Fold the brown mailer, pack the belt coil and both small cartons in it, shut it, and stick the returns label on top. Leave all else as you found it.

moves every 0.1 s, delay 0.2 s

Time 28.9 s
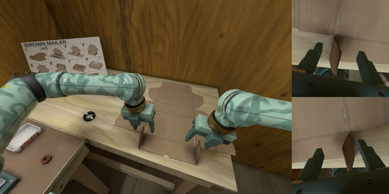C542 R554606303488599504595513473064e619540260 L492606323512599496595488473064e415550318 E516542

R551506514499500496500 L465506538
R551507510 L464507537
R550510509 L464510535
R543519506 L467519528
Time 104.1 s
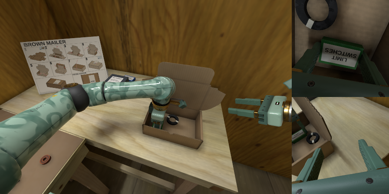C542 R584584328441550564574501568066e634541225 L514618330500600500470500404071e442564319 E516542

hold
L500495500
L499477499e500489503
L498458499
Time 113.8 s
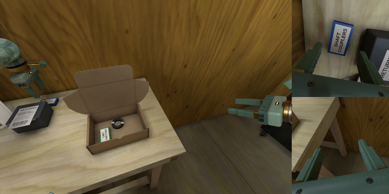C542 R584584328441550564574501568066e634541225 L362604365500600503520503402066e381549294 E516542

L500510499
hold
hold
L500507500500500500497
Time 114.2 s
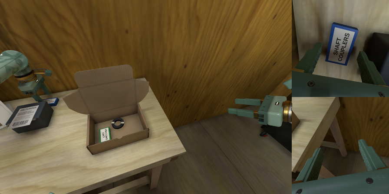C542 R584584328441550564574501568066e634541225 L362609365499600504520504402066e381552294 E516542

L500514500
L500515500500500500497
L500513499
L500512499
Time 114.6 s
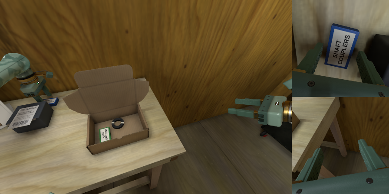C542 R584584328441550564574501568066e635541225 L362613365499600503520504402060e382553294 E516542

L500511499
L500507500
hold
hold
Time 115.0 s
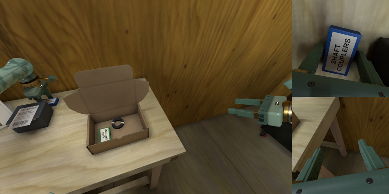C542 R584584328441550564574501568066e635541225 L362618365499600503520504402060e383555294 E516542

hold
L500499499500500500497
hold
L500500499500500500497
L500500500
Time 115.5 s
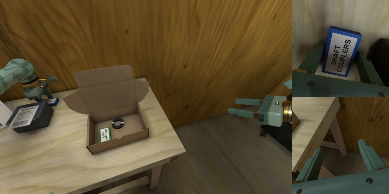C542 R584584328441550564574501568066e635541225 L362618365499600504520504402057e382555294 E516542

L500499500500500500497
L500499500
L500499500500500500497
hold
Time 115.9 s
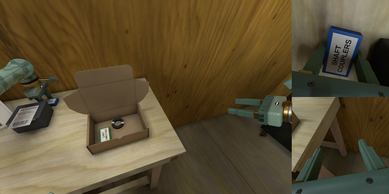C542 R584584328441550564574501568066e635541225 L362618365499600503520504402051e383555294 E516542

hold
hold
L500500499500500500497
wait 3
L500485500
L500470500e495486497
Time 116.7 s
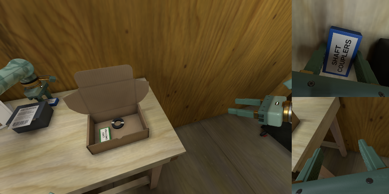C542 R584584328441550564574501568066e634541225 L362618365499600503520503402049e383555295 E516542

L502456501
L505451500500499500500
L509454496
L512462488499498499500
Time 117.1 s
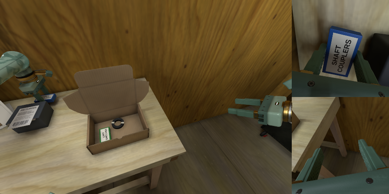C542 R584584328441550564574501568066e635541225 L362605366499600504520504402049e381549294 E516542

L518477475
L524491462499498500500
L527499454
L528501452498499499500
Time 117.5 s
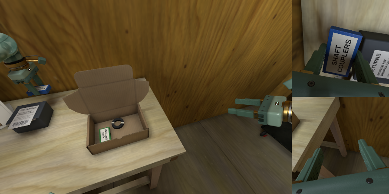C542 R584584328441550564574501568066e635541225 L370592357499600503523503403049e373544283 E516542

L529501452498499498500
L529501453
L529501453499498499500
L529501452498498499500e493486466
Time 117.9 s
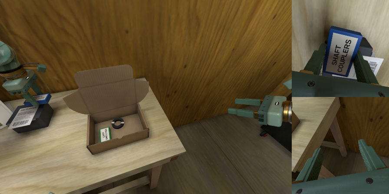C542 R584584328441550564574501568066e635541225 L380592340499600502524502403049e366536266 E516542

L528501453
L526501456498499499500
L517500471
hold
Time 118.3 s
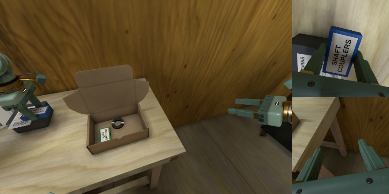C542 R584584328441550564574501568066e635541225 L392592321499600501526501404049e364530253 E516542

hold
L500501500
hold
L501500500
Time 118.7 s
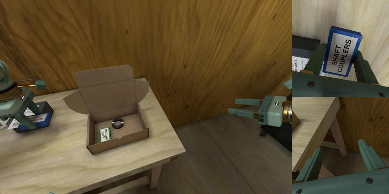C542 R584584328441550564574501568066e635541225 L395592316499600500527500404049e364529251 E516542

L502499502 B500500502
L502499503500501500500 B500499504
L503500504 B500499506
L504500505500501500500 B500499507
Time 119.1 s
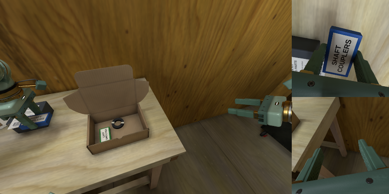C542 R584584328441550564574501568066e635541226 L395592317500600500527500404049e364530252 E516542

L505499506500502500500 B499499508
L506499507 B499498509
L507499508501502500500 B499498511
L508499509501503500500 B500498513
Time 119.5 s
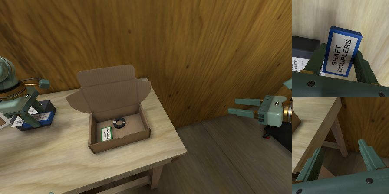C542 R584584328441550564574501568066e635541226 L397593319500600500525500403049e364531255 E516542

L508499511500503500500 B500497514
L509500512500503499500 B499497515
L511500512500503500500 B499497516
L512499511500503500500 B499497518
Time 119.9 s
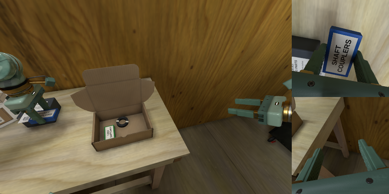C542 R584584328441550564574501568066e635541226 L400593323500600500521500402049e365534260 E516542

L512499513500504500500 B499497519
L513500514500504500500 B499497520
L514500514501504500500 B499496520
L514499515501504500500 B499496521
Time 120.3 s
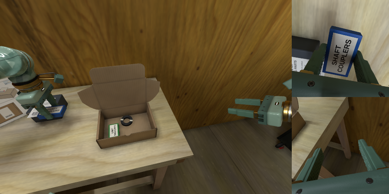C542 R584584328441550564574501568066e634541226 L405593329500600500516500401049e367538268 E516542

L516499515500505500500 B499496522
L516499515500505500500 B499496524
L517500516500505500500 B499495524
L518499515501505500500 B499495524
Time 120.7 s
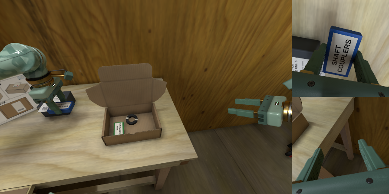C542 R584584328441550564574501568066e635541227 L412593335500600500509500400049e370542276 E516542

L519499515501505500500 B499496524
L519499515500505500500 B499496526
L519500515500505500500 B499496526
L520499515500505500500 B499495526
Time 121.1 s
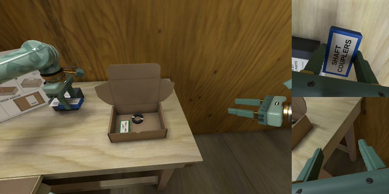C542 R584584328441550564574501568066e634541225 L420593343500600500501500400049e375547287 E516542

L520499514500505500500 B499495525
L520499514501505500500 B498495526
L521499514501505500500 B498496526
L520499513500505500500 B499496525
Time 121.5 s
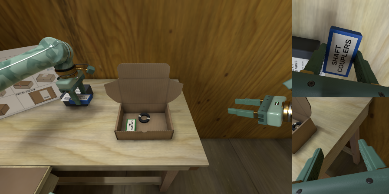C542 R584584328441550564574501568066e634541227 L427593348500600500495500400049e381550294 E516542

L521499513500505500500 B499495525
L521500512500505500500 B499495525
L521499510501505500500 B499496524
L520499510501505500500 B499496524
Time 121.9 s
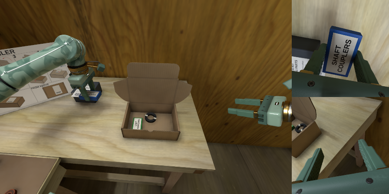C542 R584584328441550564574501568066e635541226 L436593354500600500487500401049e389552301 E516542

L519500511500504500500 B499496523
L519500510500504500500 B499496523
L519499509501504500500 B499496522
L517499508501504499500 B499496520
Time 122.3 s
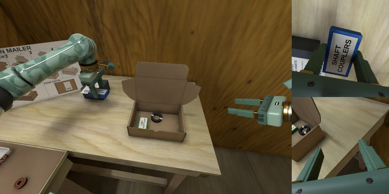C542 R584584328441550564574501568066e635541226 L445593359500600500481500402049e397553307 E516542

L517499507500504499500 B499496519
L517499506500504500500 B499497518
L516499506500504500500 B499497518
L514499506500503500500 B499497517
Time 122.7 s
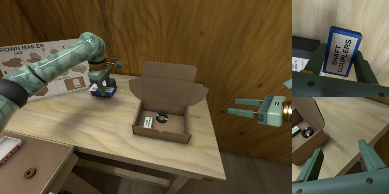C542 R584584328441550564574501568066e634541226 L452593362500600500475500403049e403554311 E516542

L513499505500503500500 B499497515
L513499504501503500500 B500498514
L511499503 B500498513
L509500503500502500500 B499498511
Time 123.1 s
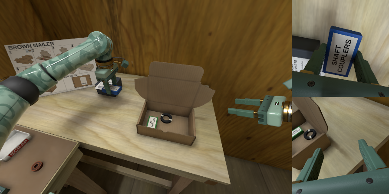C542 R584584328441550564574501568066e634541226 L458593365500600500470500404049e409554314 E516542

L508500503500502500500 B499498509
L508499502500502500500 B500498508
L506499502 B500499507
L505499501500501500500 B500499506
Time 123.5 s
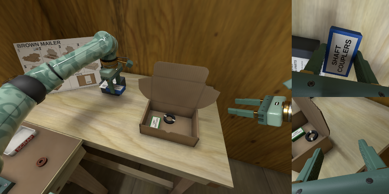C542 R584584328441550564574501568066e635541226 L462593366500600500468500405049e413554316 E516542

L503499500
B500500502
L501499500
hold
